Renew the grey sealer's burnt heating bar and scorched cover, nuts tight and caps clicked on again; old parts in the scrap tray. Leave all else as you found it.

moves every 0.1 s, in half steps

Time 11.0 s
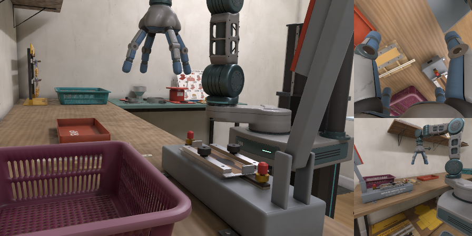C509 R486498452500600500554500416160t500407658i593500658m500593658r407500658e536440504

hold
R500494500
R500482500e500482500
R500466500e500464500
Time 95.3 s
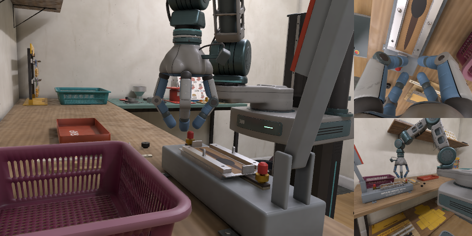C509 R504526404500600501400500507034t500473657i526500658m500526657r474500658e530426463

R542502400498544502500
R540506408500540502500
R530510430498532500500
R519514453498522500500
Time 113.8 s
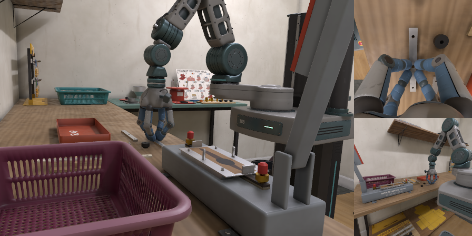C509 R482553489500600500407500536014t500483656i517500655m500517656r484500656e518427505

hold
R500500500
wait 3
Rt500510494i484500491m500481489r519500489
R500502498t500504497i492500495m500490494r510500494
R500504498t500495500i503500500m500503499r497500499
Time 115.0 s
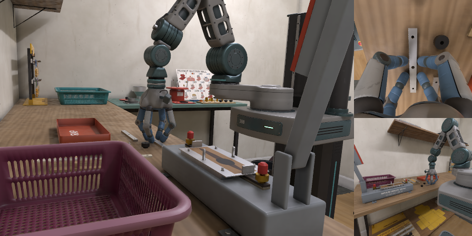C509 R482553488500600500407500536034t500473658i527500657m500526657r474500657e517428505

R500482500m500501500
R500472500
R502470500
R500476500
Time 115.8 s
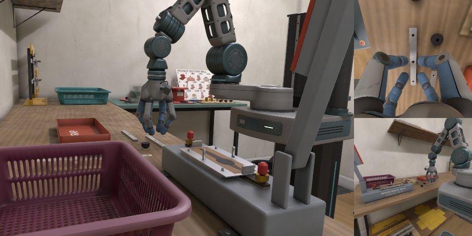C509 R482547488500600500407500536035t500473658i527500658m500527657r473500658e523425508

R500452498t500479500i521500500m500521500r479500500
R505430487t500469500i532500500m500532500r468500500
R512420470t500464500i537500500m500537500r463500500
R521430443t500463499i539500499m500539499r461500499
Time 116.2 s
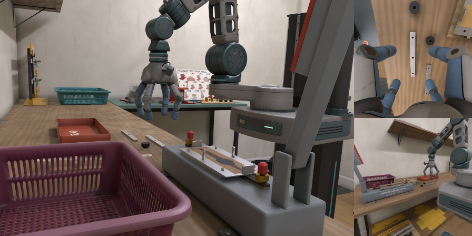C509 R484531484499600500407499536107t500436658i562500659m500562658r438500658e533422512

R530450420m500528499
R534474407t500487499i516500499m500516499r484500499
R535490403
R535498401
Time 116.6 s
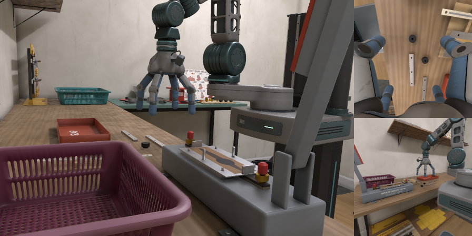C509 R490526467500600500407499536147t500417657i583500658m500583657r417500657e536422506

R538502399
R537500401
R537500401
R537500401
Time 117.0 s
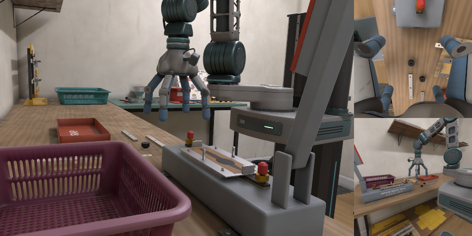C509 R499526442500600501407500536147t500417657i583500658m500583657r417500657e534422494

R537500401e487506440
R535500403
R535500403
R537500401
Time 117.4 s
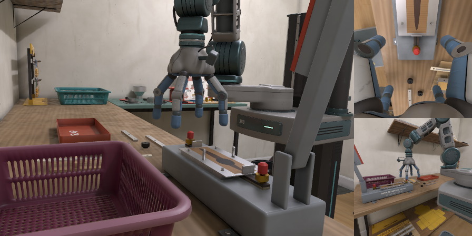C509 R507526421500600501407500536147t500417657i583500658m500583657r417500657e532424479

R537500401
R535500403
R535502403
R536506407
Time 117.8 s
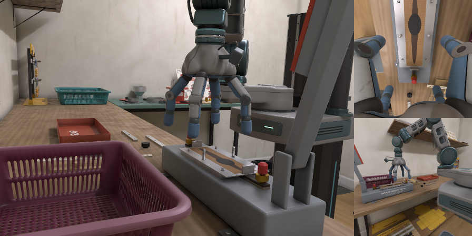C509 R515527400500600501407500536147t500417657i583500658m500583657r417500657e533427462

R533510415
R522516437
R513520462
R505514483
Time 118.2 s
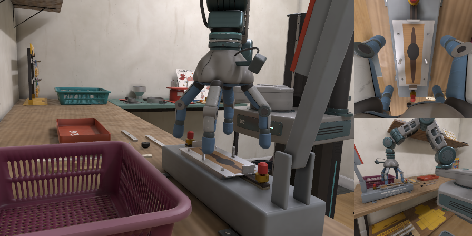C509 R520530388500600501407500536147t500417657i583500658m500583657r416500657e534430450

hold
hold
hold
R500516502
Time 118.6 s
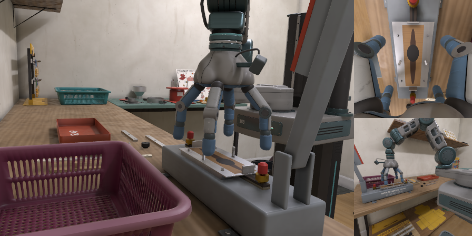C509 R520531387500600500407500536147t500417657i583500658m500583657r416500657e534431449

R500532500
R500534500
R500526500
R500520500
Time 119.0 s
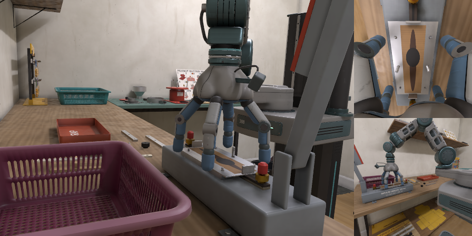C509 R520537387500600500407500536147t500417657i583500658m500583657r416500657e534432446

R500518502
R500512500
R500504500
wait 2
Rt500505500i495500500m500495500r505500500
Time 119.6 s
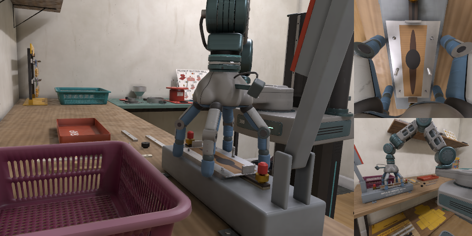C509 R520539388500600500407500536147t500417657i583500658m500583657r417500657e533433445

hold
Rt500505500i495500500m500495500r505500500
Rt500505500i496500500m500495500r505500500
Rt500505500i496500500m500495500r505500500
Rt500505500i496500500m500495500r505500500
Rt500505500i495500500m500495500r505500500
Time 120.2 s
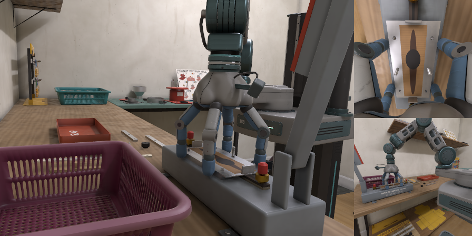C509 R520539388500600500407500536130t500425657i576500658m500575657r425500657e533433445

Rt500501500i495500500m500495500r501500500
Rt500503501m500495501r504500501
Rt500508501i489500501m500489501r512500501
Rt500513501i483500501m500482501r520500501
Rt500513500i481500501m500481500r520500500
hold
Rm500481501r518500501
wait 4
R500498500
R500494500
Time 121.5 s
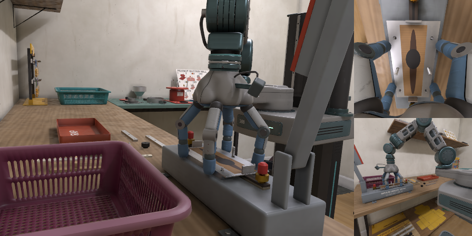C509 R520539388500600500407500536122t500430657i572500658m500571658r429500658e533433445

R500488500
R500490500t500508501i486500501m500486500r515500500
R500492500t500511499i485500498m500484498r517500498
R500482500t500512499i483500498m500482498r519500498
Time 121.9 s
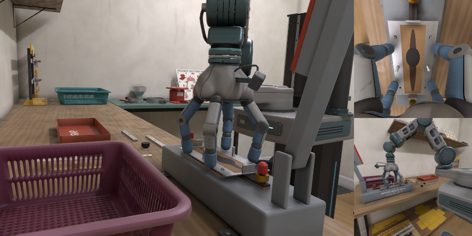C509 R520536388500600500407500536106t500437658i563500658m500562658r436500658e534432447

R500478500
R500478500m500482498
R500484500
hold
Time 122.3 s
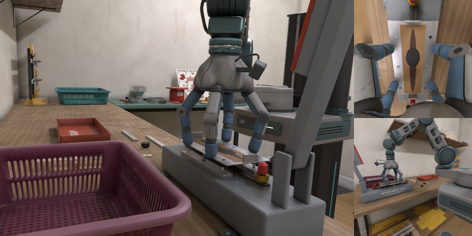C509 R520532388500600500407500536106t500437657i563500658m500562658r436500658e534431448

hold
hold
R492482511
R481464523
R460466547
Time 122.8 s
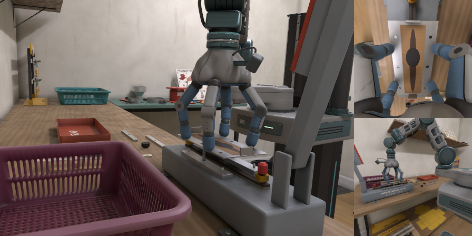C509 R518528390500600500407500536106t500437657i563500658m500562658r436500658e534430452

R440478566
R430490578e471492564
R430496580
R430500580
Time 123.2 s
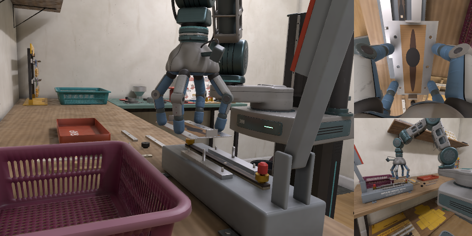C509 R504525405500600500407500536106t500437657i563500658m500562658r436500658e529427465

R430500580
R430500580
R429500582
R430500580
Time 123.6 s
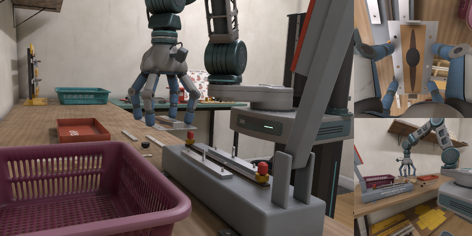C509 R489526423500600500407500536106t500437657i563500658m500562658r436500658e524426475

R428500580
R428500580
R430500580
R430498580
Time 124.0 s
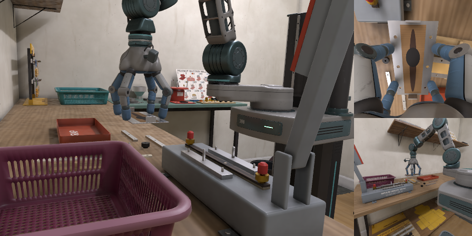C509 R473526440500600500407500536106t500437657i563500658m500562658r436500658e520426484

R430498580
R430500580
R430500580
R430500580e465516534
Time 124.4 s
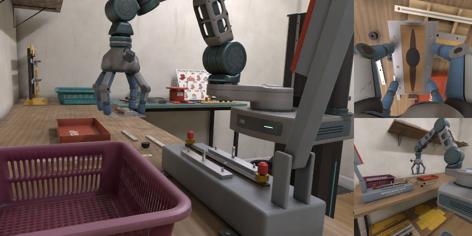C509 R460526456500600500407500536106t500437657i563500658m500562658r436500658e513428491

R430500580
R430500580
R428500578
R430500580
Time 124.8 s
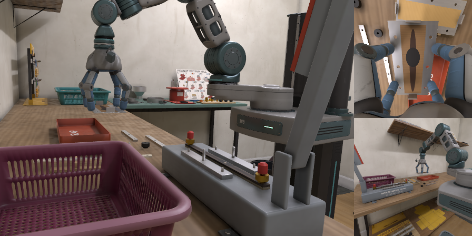C509 R442526475501600500407501536106t500437657i563500658m500562658r436500658e505432497

R429500582
R430498580
R430500578
R430510578
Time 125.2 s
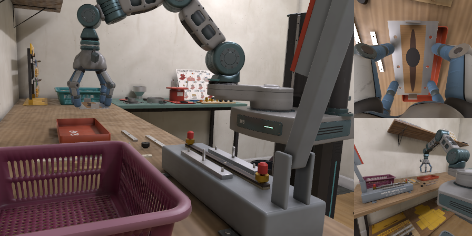C509 R427526493501600500407501536106t500437657i563500658m500562658r436500658e495439503

R433524575
R446548561
R461566543
R479564523
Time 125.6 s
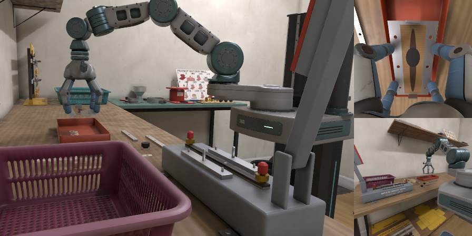C509 R416533506501600500407501536106t500437657i563500658m500562658r436500658e484451508

R492548509
R498524500
R500508500
hold
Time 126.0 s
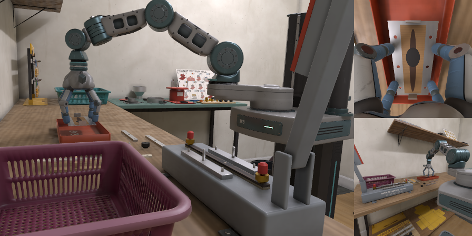C509 R414542508500600500407500536106t500437657i563500658m500562658r436500658e482454509

hold
hold
hold
R503520494
R505538493e497514504
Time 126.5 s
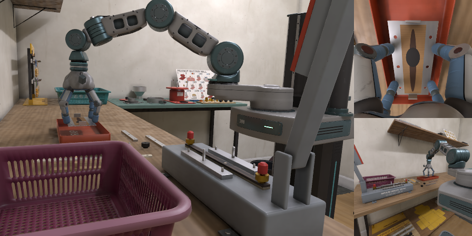C509 R414543507500600500407500536106t500437657i563500658m500562658r436500658e482454509

R505544495
R502538500
R500528498
R500520498
